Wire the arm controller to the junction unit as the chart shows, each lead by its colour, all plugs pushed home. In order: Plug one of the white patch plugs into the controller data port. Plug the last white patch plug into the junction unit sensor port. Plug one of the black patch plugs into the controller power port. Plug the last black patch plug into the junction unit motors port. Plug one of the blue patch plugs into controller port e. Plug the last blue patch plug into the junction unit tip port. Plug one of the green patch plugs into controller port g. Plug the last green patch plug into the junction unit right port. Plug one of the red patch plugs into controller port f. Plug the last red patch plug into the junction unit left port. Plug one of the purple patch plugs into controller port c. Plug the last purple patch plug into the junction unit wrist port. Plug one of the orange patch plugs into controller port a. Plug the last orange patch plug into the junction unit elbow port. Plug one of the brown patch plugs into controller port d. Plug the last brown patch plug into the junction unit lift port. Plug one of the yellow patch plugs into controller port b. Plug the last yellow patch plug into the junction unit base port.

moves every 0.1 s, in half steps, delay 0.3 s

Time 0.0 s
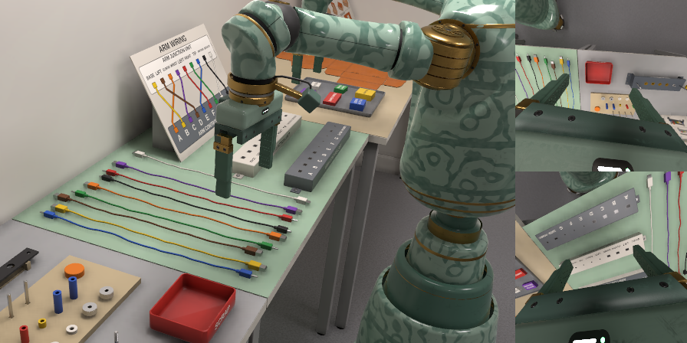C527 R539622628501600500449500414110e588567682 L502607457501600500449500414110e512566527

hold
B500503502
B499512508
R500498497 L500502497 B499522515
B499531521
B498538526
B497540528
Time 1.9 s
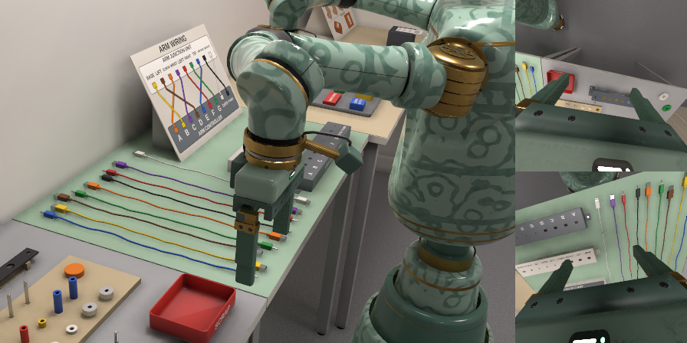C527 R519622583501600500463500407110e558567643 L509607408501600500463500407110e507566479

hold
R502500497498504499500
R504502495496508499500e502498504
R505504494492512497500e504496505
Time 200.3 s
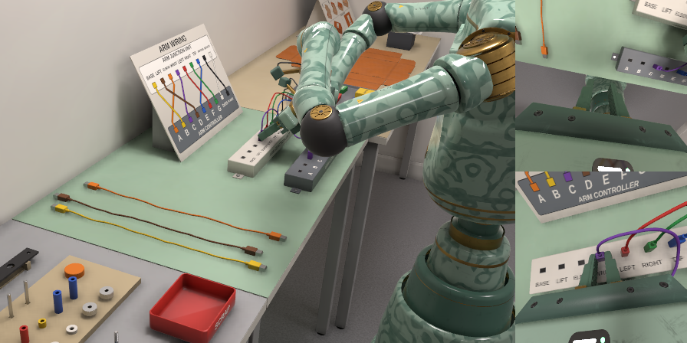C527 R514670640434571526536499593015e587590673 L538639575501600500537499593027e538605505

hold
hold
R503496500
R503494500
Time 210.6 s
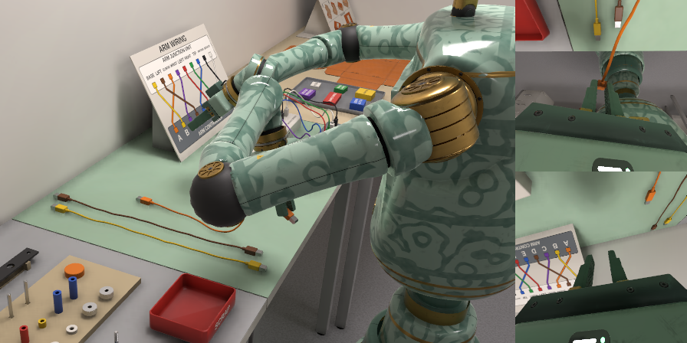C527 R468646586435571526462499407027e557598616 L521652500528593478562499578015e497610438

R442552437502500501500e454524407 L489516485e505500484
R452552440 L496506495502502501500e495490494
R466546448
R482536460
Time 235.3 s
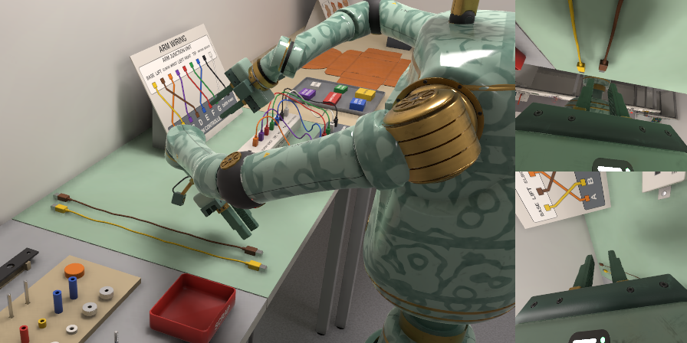C527 R485632587434570526566571475027e575576618 L509670518565571473539500592027e503614469

L501526498
L500514500500500503500
L500506500
hold
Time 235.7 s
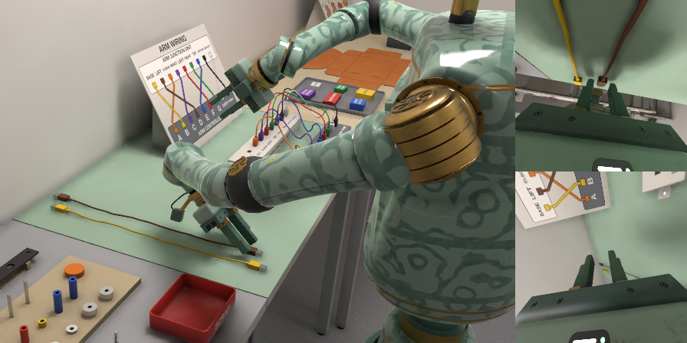C527 R485632587434570526566571475027e575576618 L509679517566570475536500593027e507617472

hold
L500502500500500500473
hold
hold
hold
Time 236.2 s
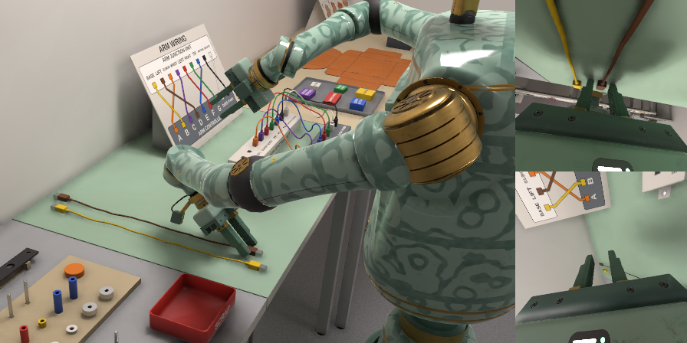C527 R485632586434570526566571475027e575576618 L509679517566571474536500593027e508617472

R500500500 L502502501
hold
hold
R500500500494506501500 L502490501
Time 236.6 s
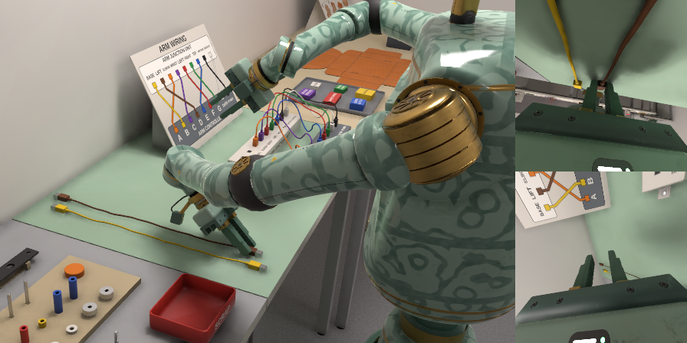C527 R485632586434570526566571475027e575576618 L509679517566571474536501593015e508616472

R498500499486514505500 L502474501
R497500498476524509500 L505452496502500504500
R497502498468534514500 L514432491502500507500
R497502498461542516500 L526418484503500510500
R497502498455548517500 L537412480505500511500
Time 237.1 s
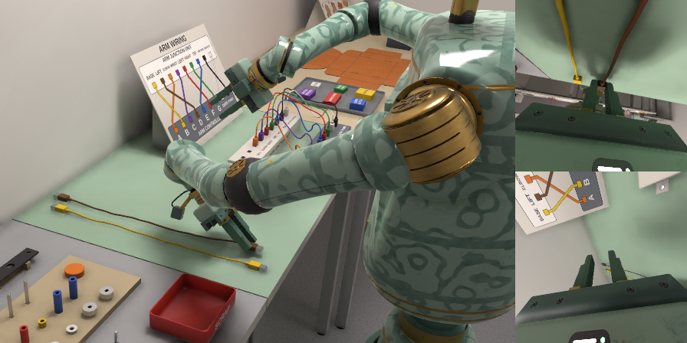C527 R485632586434571526562570465027e575576618 L509676517565572475536500593015e506617470

R497502498454550519500 L547410477507500515500
R495504496454548519500 L549412474507500518500e471470454
R495504496454548519500 L549412474506502519500e473464466
R497502498454548519500 L549414474506502519500
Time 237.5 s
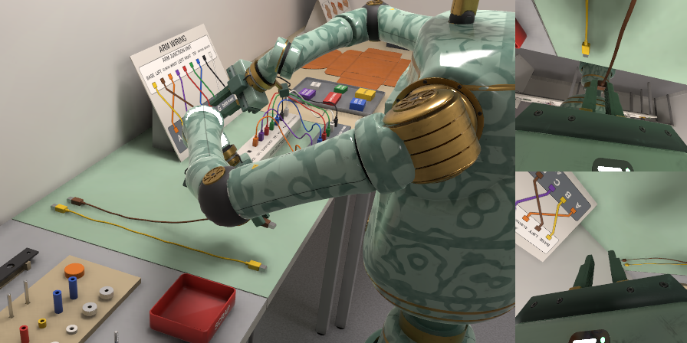C527 R484633586434571526535559427027e575580618 L515658514557579478536500593015e497614455

R496504499454548519500 L543422472507502518500
R494504495454548519500 L535434469505504516500
R483510485461540516500 L517466460505508514500
R472516477471532513500 L494500451504514508500
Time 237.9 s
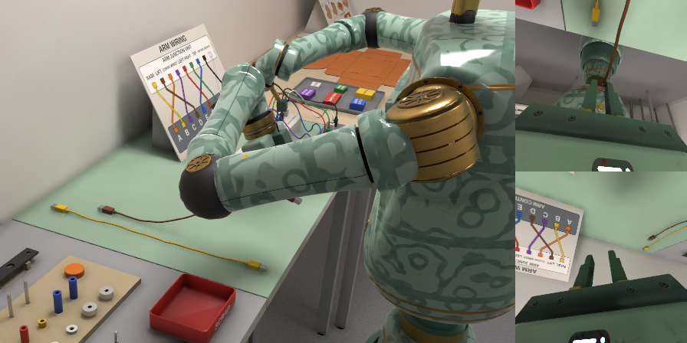C527 R483634585434571526491526404027e574585617 L527637507542589484536499593015e489603446

R454526461481522509500e448520469 L471532442502520504500
R441534449490510503500 L457556436502524504500
R431538442496504502500 L452566433502524504500
R426540438 L452568433502524504500e516530430
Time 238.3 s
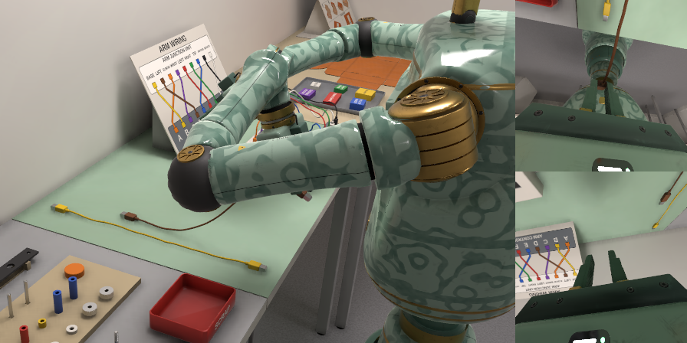C527 R478637582434571526466503406027e571589615 L527635499535592484544499590015e487600441

R426542436500500500500 L452566433502524504500e521530431
R427542437 L453564436500524503500
R428542435 L460554446500520503500e522520449
R430542436 L471540459500516503500e516508462
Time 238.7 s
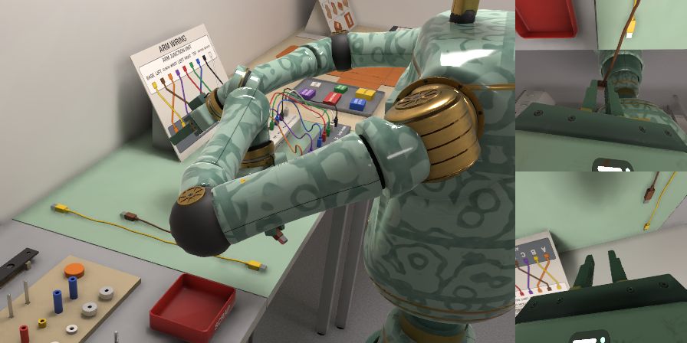C527 R462646569434571526462499407027e555595603 L517650484529593480560498580015e490607425

R440548436 L483524475500510503500
R450554436 L491512489
R466548445
R479540457
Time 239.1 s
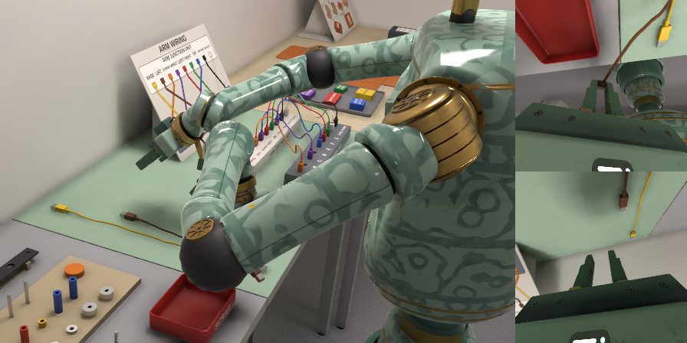C527 R445658553435571526462499407027e539602578 L508661473525594476571499570015e495612413

R489524475
R497512488
hold
hold
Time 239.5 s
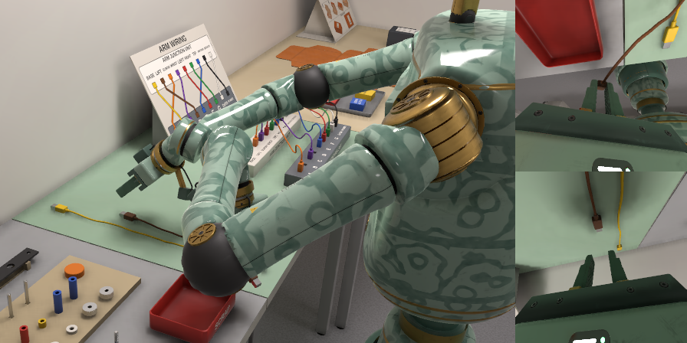C527 R439667543435571526462499407027e535606563 L508661472524594476571499570015e496613412

R500498500
hold
R501500498
R506508499500502500500
R510520497500504500500
R515534493502506501500e502512484
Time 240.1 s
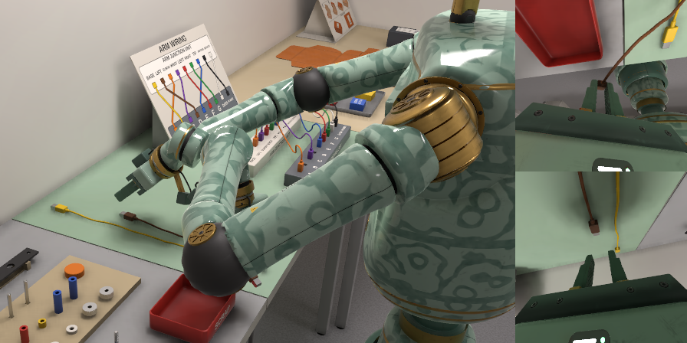C527 R439667543434571526463499407027e535606562 L508661472524594476571499570015e496613412

R519546491503508500500
R514542495
R508532499500502500500
R506520499
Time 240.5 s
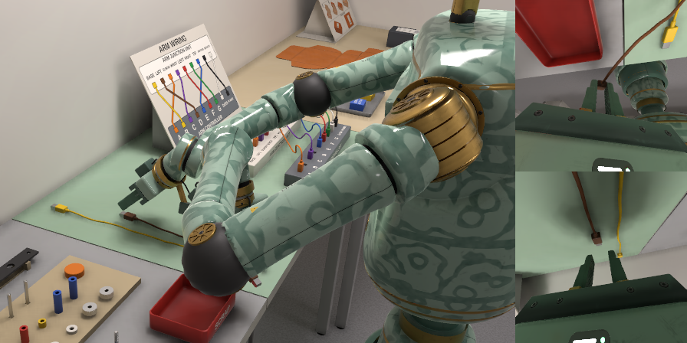C527 R442675542436571530459500409027e536609559 L508661472524594476571499570015e496613412

R501510498
L501500498
hold
hold
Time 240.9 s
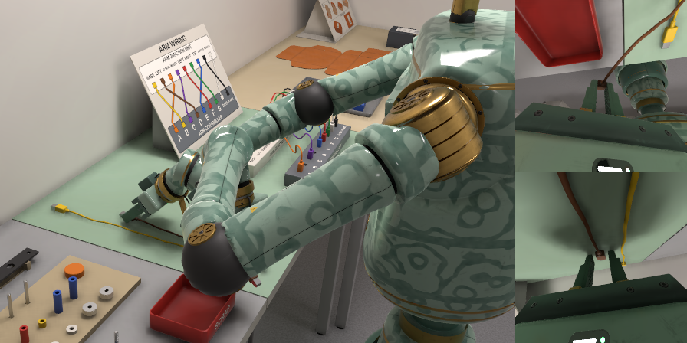C527 R443680541436571530458500409027e536611556 L508661472524594476571499570015e496613412

R502500501500500500473
hold
hold
hold
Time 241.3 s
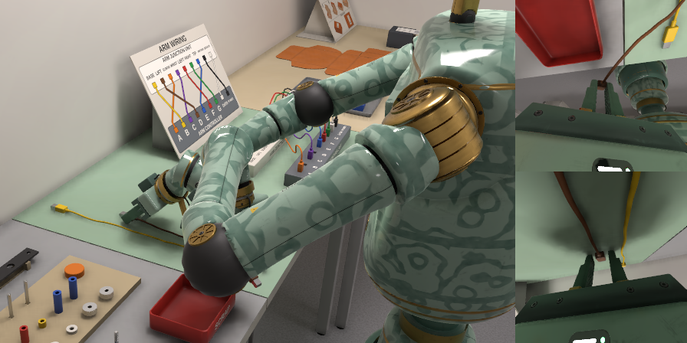C527 R442680541436571530458500409024e536612556 L508662472524594476571499570015e496613412

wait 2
R504488498 L495498504502498504500
R507472498 L490496507504496508500
R512452497503496500500 L481492513509492514500
R518438499508490496500e499474552 L471488519513488519500
R522434504519480491500e497466552 L465486524515484523500
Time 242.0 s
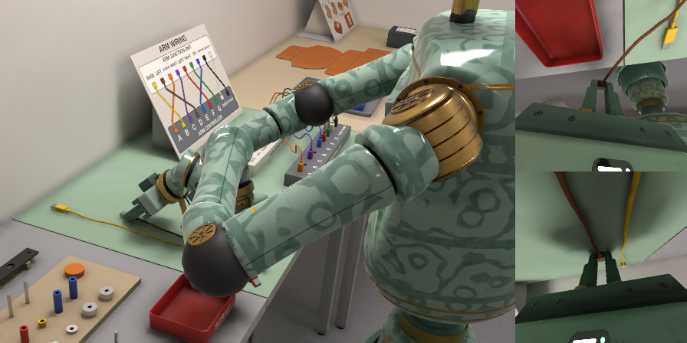C527 R443678541436571530458500409015e537611558 L507661473523595477570500571015e496613412

R524440508532466486500e499464549 L461486526516482526500
R525454513544452480500e500460547 L458486526517484527500
R525464516551444478500e500456544 L456484527519484529500
R527468520555440476500 L456484527519482529500
